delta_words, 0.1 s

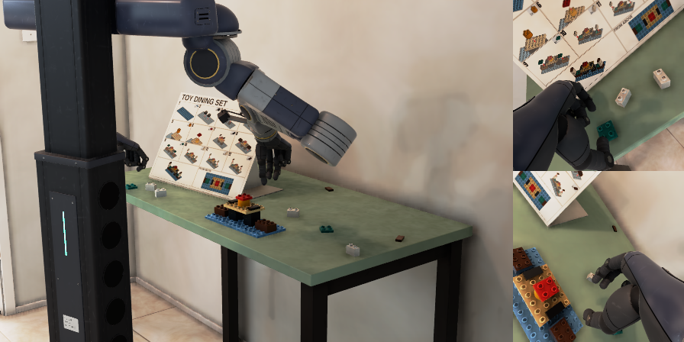R 26 519 1999, -1 100 1, 38 0 92, 40, tips 15 19 124, 24 75 125, 6 74 125, -10 40 65, -21 40 59. L -395 606 2385, 9 98 -15, -86 0 -51, 26, tips 16 -18 106, 16 -75 107, 6 -43 74, -10 -40 67, -21 -39 60. Base. Camera 1413, 0 24 97, 100 1 0

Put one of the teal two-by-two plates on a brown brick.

R right 43 up 4 near 30 ccw 9 close 1t500500500i500500500m500500500r500500500l500499501 L left 1 down 19 away 3 tipaway 0t500500500i500500500m500500500r500500499l500500499 B500500500
